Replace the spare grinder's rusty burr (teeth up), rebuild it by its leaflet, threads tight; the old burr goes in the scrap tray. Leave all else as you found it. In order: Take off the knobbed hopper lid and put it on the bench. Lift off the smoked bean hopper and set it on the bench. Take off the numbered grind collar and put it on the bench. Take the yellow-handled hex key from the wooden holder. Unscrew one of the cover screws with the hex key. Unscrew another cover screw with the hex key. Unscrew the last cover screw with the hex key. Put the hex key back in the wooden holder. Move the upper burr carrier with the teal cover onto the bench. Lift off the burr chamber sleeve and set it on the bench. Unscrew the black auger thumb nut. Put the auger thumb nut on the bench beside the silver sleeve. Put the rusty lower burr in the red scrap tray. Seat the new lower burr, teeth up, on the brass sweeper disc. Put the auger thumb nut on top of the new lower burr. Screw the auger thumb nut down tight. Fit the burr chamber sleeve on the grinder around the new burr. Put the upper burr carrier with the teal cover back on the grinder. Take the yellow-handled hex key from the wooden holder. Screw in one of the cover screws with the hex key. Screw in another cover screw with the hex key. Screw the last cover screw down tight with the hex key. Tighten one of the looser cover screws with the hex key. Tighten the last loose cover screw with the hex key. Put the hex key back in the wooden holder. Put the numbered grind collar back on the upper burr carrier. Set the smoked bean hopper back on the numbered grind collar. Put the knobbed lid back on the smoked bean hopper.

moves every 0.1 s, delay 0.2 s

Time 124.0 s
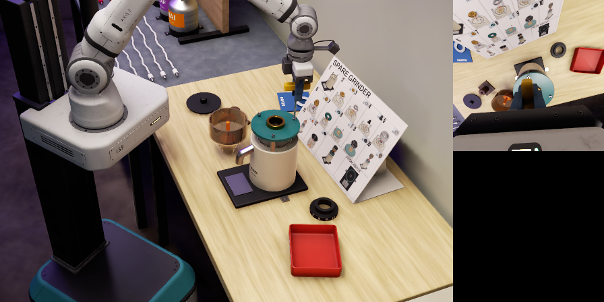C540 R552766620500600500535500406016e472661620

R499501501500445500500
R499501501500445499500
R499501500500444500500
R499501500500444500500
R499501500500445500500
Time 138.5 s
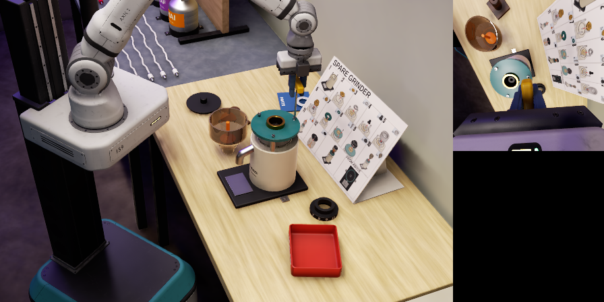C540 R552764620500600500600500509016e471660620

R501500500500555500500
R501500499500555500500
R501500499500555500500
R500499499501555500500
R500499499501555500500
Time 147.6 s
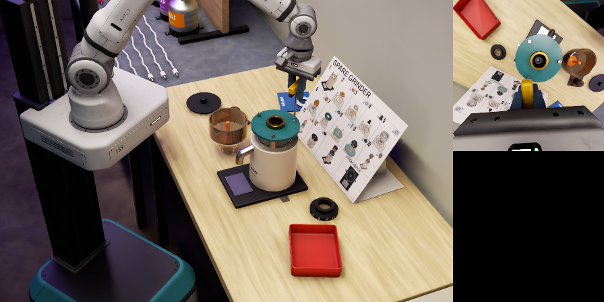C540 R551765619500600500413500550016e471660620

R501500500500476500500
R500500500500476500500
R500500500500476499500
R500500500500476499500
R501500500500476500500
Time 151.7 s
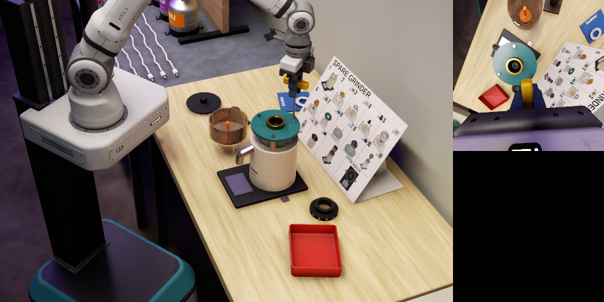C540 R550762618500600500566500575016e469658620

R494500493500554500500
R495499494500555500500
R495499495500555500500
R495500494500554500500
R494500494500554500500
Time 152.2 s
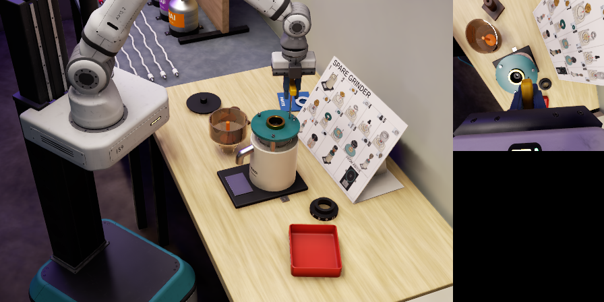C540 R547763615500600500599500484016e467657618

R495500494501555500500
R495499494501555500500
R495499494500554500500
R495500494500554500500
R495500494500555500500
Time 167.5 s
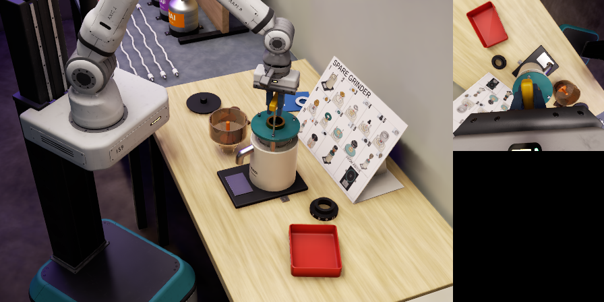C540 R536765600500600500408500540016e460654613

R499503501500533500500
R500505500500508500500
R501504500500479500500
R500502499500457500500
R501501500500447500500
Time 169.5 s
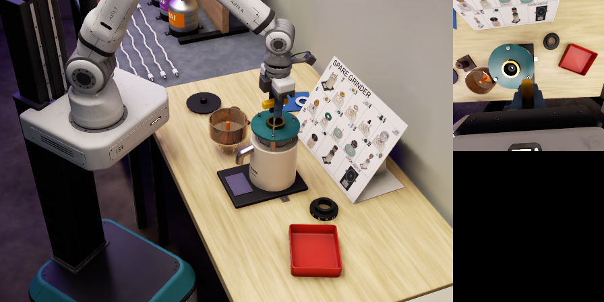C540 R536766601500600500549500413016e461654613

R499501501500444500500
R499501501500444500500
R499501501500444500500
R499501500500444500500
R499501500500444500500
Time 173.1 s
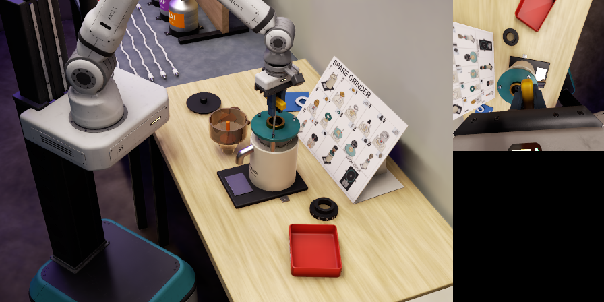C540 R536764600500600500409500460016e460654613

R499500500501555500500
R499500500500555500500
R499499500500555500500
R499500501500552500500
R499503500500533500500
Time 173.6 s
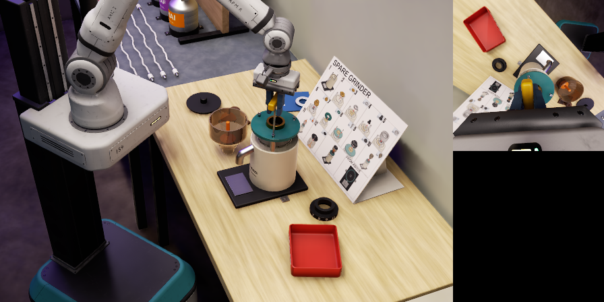C540 R536765600500600500413500549016e460654613

R499506500500508500500
R500504500500479500500
R501501500500457500500
R501501500500447500500
R501501500500445500500
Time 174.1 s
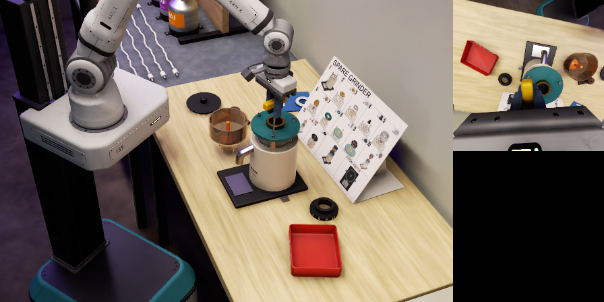C540 R535766600500600500429500570016e461654613

R501501500500445500500
R501501500500444500500
R501501500500444500500
R501501501500445500500
R501501501500445500500
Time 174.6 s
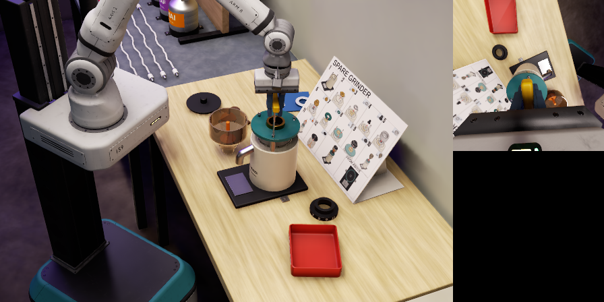C540 R536766600500600500401500486016e461654613

R501501501500444500500
R501501501500444500500
R501501501500445500500
R500501501500445500500
R500501502500444500500
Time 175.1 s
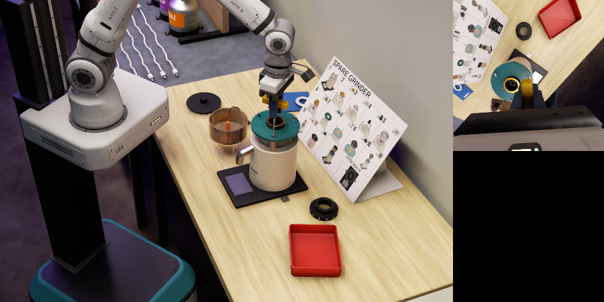C540 R536766600500600500470500405016e461654613

R500501502499444500500
R500501501500445500500
R499501501500445500500
R499501501500444500500
R499501501500444500500
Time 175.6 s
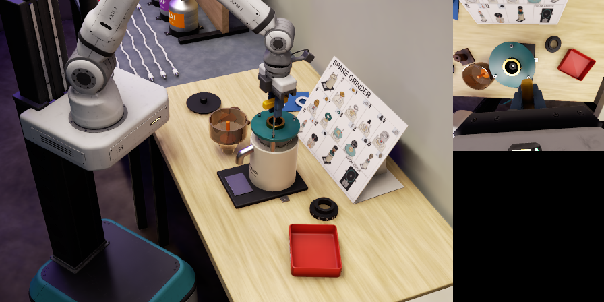C540 R536766601500600500565500424016e461654613

R499501501500445500500
R499501500500445500500
R499501500500444500500
R499501500500444500500
R499501500500445500500
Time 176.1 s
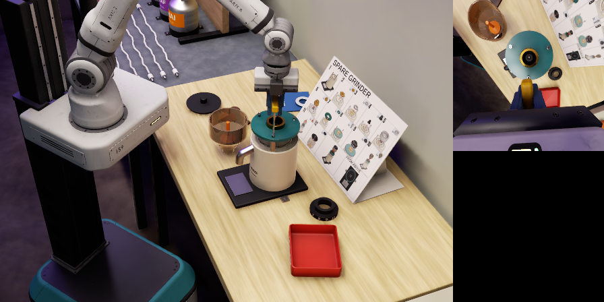C540 R536766601500600500599500517016e461654613

R499502500500445500500
R499502499500448500500
R500502500500467500500
R500502500500488500500
hold
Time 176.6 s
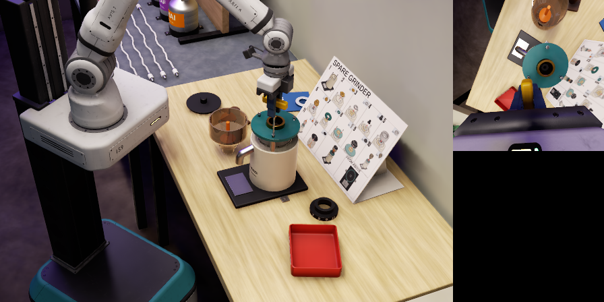C540 R535766601500600500542500591016e460654613

hold
R500498500
R500495500500504500500
R500495501500523500500
R500498501500543500500
R501499501500553500500
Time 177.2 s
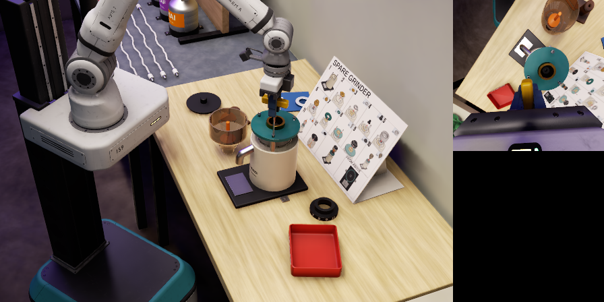C540 R535765601500600500540500592016e460654613

R501500500500555500500
R501500500500556500500
R501500500501556499500
R501500500500555499500
R501499500500555500500
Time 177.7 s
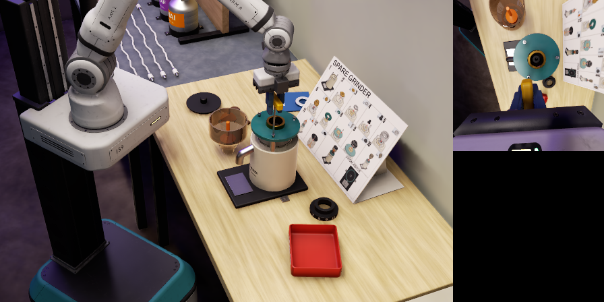C540 R536764601500600500599500513016e460654613

R501499500501555500500
R501500500501555500500
R500500499500555500500
R500500499500555500500
R500500499500556500500
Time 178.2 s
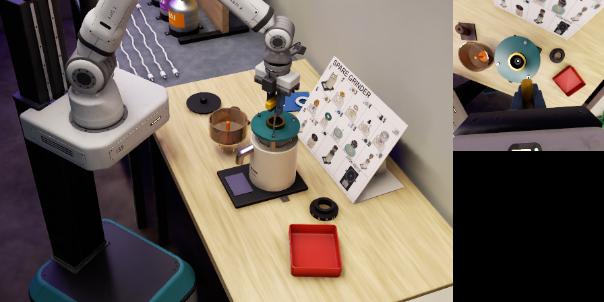C540 R536764601500600500571500430016e460654613

R500500499501556500500
R500499499501555500500
R500499499500555500500
R500500499500555500500
R499500500500555500500
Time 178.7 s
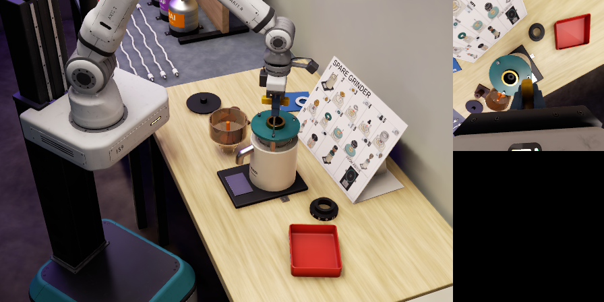C540 R536764600500600500477500403016e460654613

R499500500500556500500
R499499500500556499500
R499500499500555499500
R498500499501555500500
R499500500501555500500
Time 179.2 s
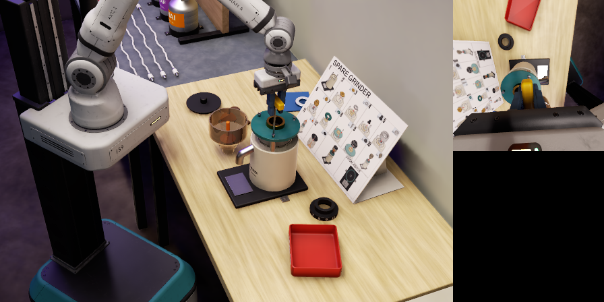C540 R536764600500600500405500470016e460654613

R499499501500555500500
R499499501500555500500
R499500501500552500500
R499503500500533500500
R500506500500509500500
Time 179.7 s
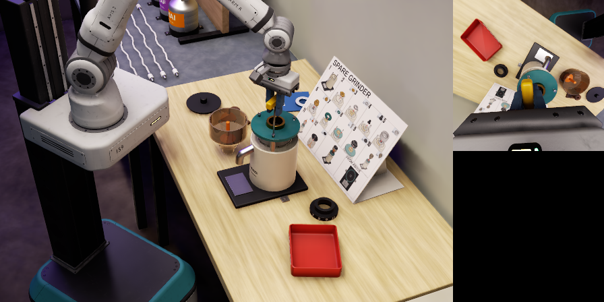C540 R535764600500600500424500565016e460654613

R500504500500479500500
R501501500500457500500
R501501500500447500500
R501501500500445500500
R501501500500444500500
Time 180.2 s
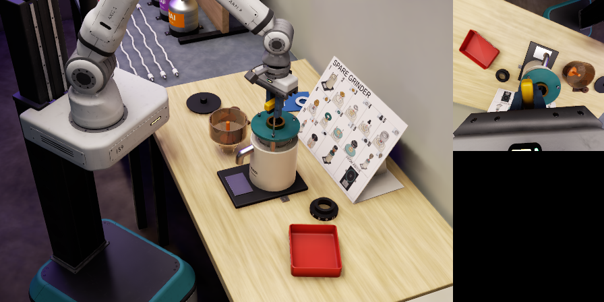C540 R535766600500600500422500563016e461654613

R501501500500444500500
R501501500500444500500
R501501500500445500500
R501501501500445500500
R501501501500444500500
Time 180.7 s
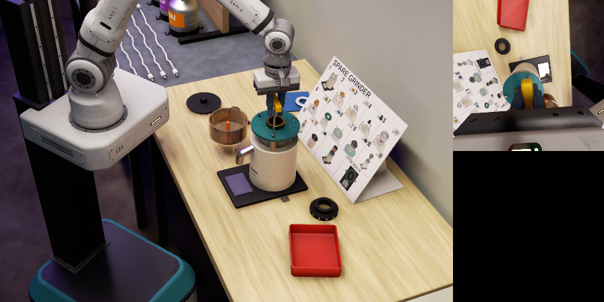C540 R536766600500600500406500466016e461654613

R501501501500444500500
R501501501500445500500
R500501502499445500500
R500501502499444500500
R500501501500444500500
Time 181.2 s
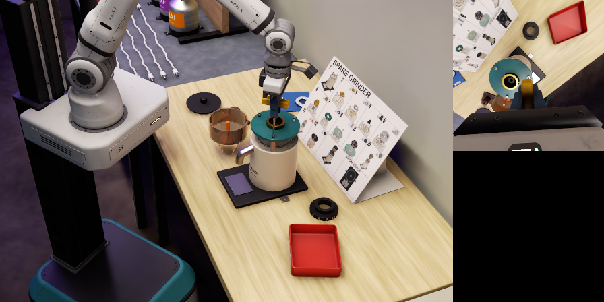C540 R536766600500600500479500402016e461654613

R500501501501445500500
R500501501500445500500
R499501501500444500500
R499501501500444500500
R499501501500445500500
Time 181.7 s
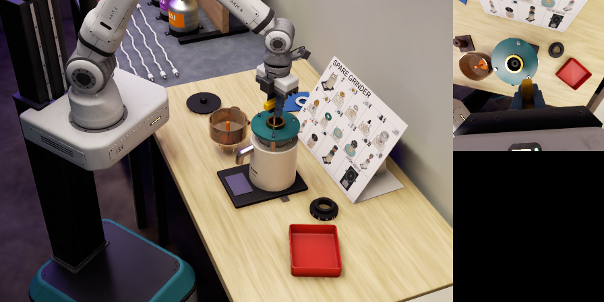C540 R536766601500600500579500439016e461654613

R499501501500445500500
R499501500500445500500
R499501500500444500500
R499501500500444500500
R499501500500445500500
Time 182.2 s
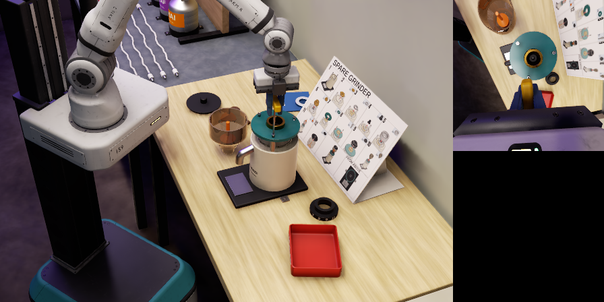C540 R536766601500600500593500536016e460654613

R499501499500449500500
R500501500500467500500
R500502500500487500500
hold
hold
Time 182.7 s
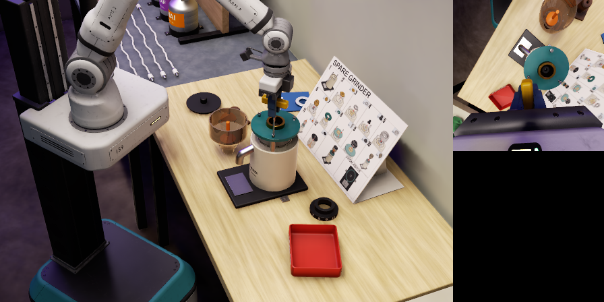C540 R535765601500600500540500592016e460654613

R500498500
R500495500
R500495500
R500498500500504500500
R500499500500523500500
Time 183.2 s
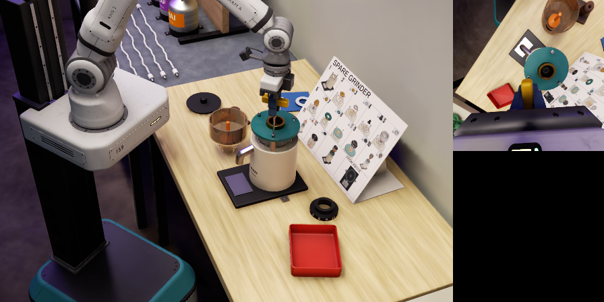C540 R535764601500600500538500592016e459653613

R501500501500544500500
R500500501500553500500
R501500501500555500500
R501500500500555500500
R501499500500555500500
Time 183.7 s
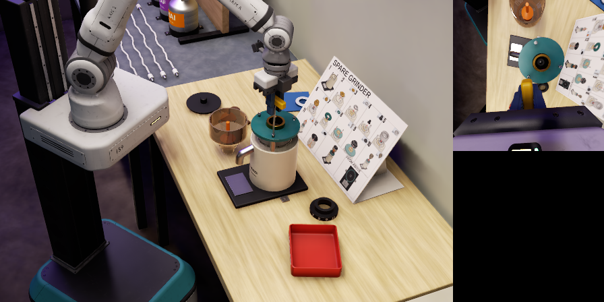C540 R535764601500600500585500552016e460653613

R501499500501555499500
R501500500500555499500
R500500500500556500500
R501500500501556500500
R501500499501555500500
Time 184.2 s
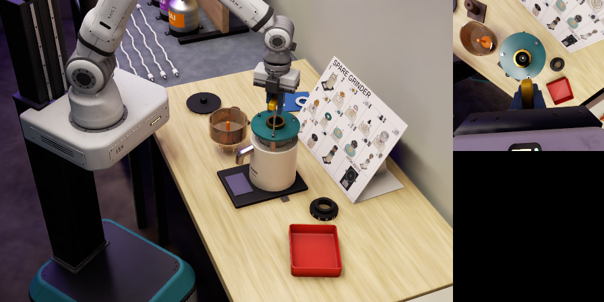C540 R536764601500600500584500445016e460654613

R500500499500555500500
R500499499500555500500
R500499499500555500500
R500500499501556500500
R500500499501556500500
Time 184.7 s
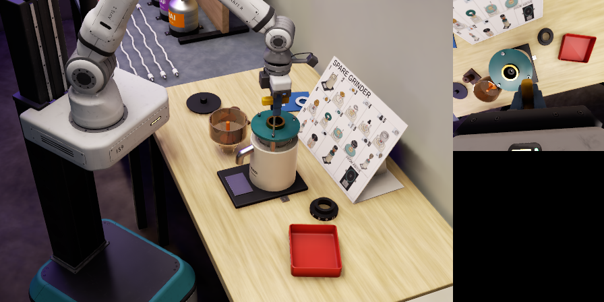C540 R536764600500600500497500400016e460654613

R499500499500555500500
R499499499500555500500
R499499500500555500500
R499500500500555500500
R499500500500555500500
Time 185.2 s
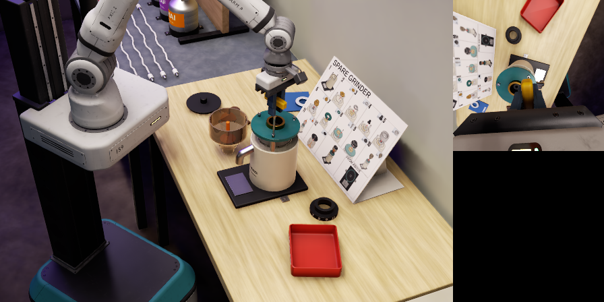C540 R536764600500600500418500442016e460654613

R499500500500556499500
R499499500500556499500
R498500500500555500500
R499500500501555500500
R499500501500552500500
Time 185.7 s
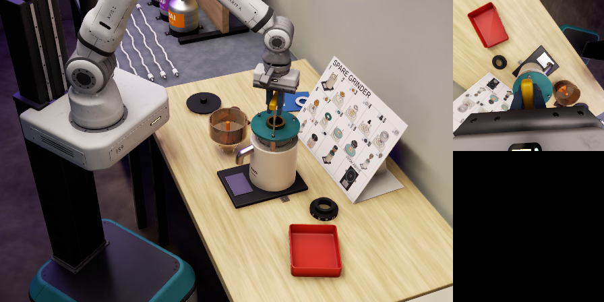C540 R535764600500600500413500549016e460654613

R499502501500533500500
R500505501
R500505500500502500500
hold
R500501500
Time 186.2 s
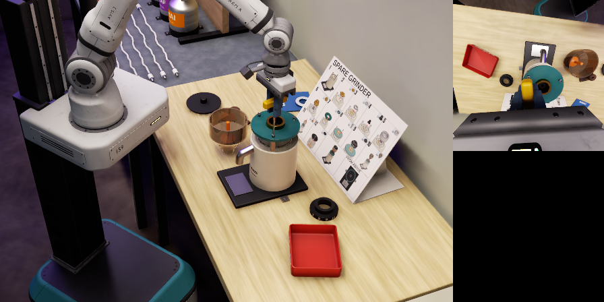C540 R535765600500600500447500585016e460654613

hold
R500501500500498500500
R500501500500490500500
R500501500500481500500
R500501500500476500500
R500501500500475500500
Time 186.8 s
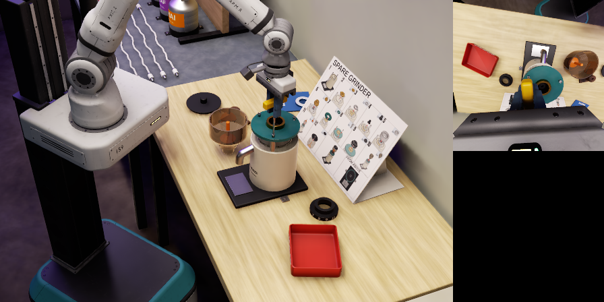C540 R535765600500600500442500581016e460654613

R501501500500475500500
R501501500500475500500
R501501500500475500500
R501501500500475500500
R501501500500475500500
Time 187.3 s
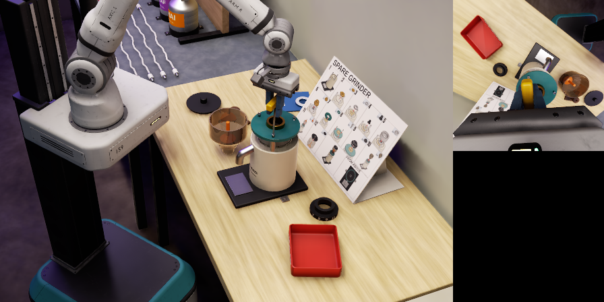C540 R535765600500600500413500549016e460654613

R501501500500475500500
R500501500500475500500
R501501500500476500500
R501501500500476500500
R501501500500473500500
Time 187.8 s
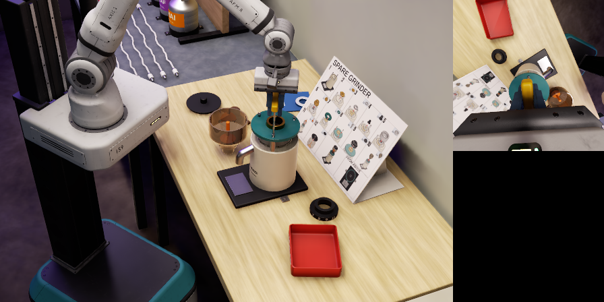C540 R536765600500600500400500506016e461654613

R501501500500462500500
R501501500500451500500
R501501501500446500500
R501501501500444500500
R501501501500444500500
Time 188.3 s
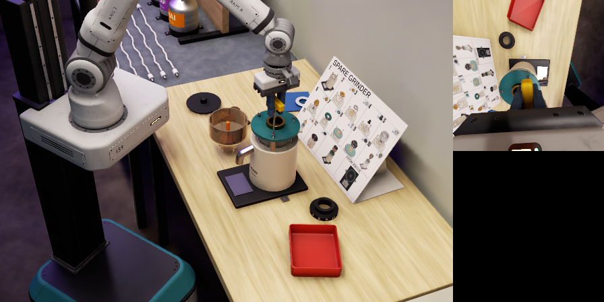C540 R536765600500600500421500438016e461654613

R501501501500444500500
R500501501500444500500
R500501501500444500500
R500501501500444500500
R500501501500444500500
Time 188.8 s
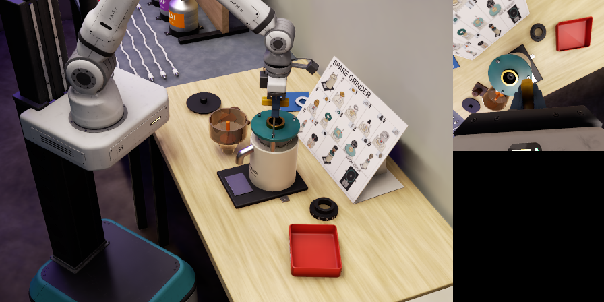C540 R536765600500600500511500401016e461654613

R500501501499445500500
R499501501499445500500
R499501501500444500500
R499501500500444500500
R499502500500444500500
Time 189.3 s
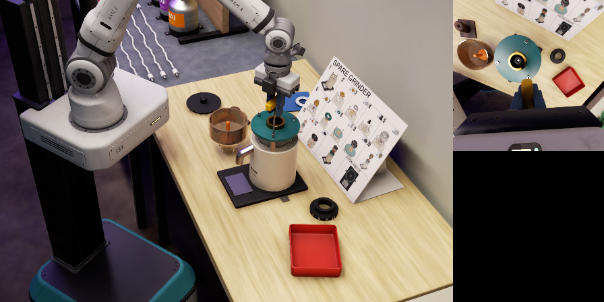C540 R536765601500600499585500448016e461654613

R499502500500444500500
R499502500500444500500
R499502499500444500500
R499502499500444500500
R499502499500448500500
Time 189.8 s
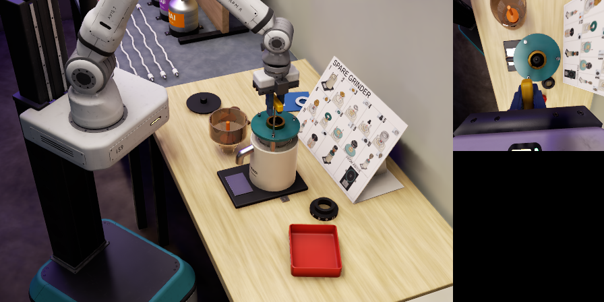C540 R535765601500600500584500554016e460654613

R500502500500467500500
R500502500500487500500
hold
hold
R500496500
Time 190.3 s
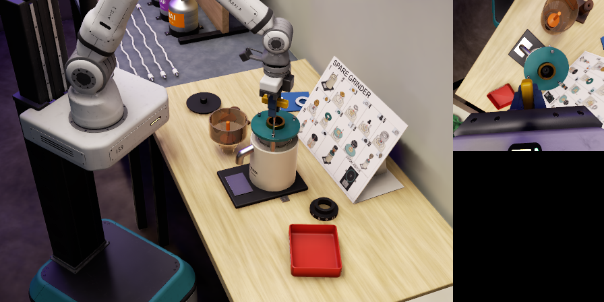C540 R535765601500600500539500592016e460654613

R500488501500501500500
R499478505500506500500
R496473512500512500500
R492479529500520500500
R487491544500527500500
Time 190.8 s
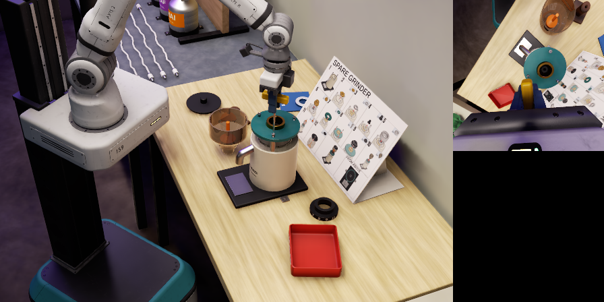C540 R535759602500600500544500590016e456651615

R485502551500530500500
R485509551501530500500
R486514550501530500500
R486517550501530500500
R485519550501530501500
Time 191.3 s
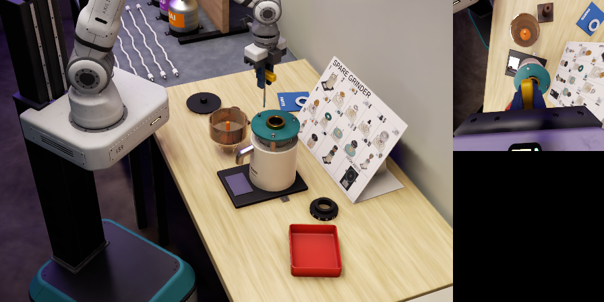C540 R528758626500600500582500558016e450649623

R486521549501531500500
R487523548501531500500
R486525547501530500500
R486526546501530500500
R487527545501530500500
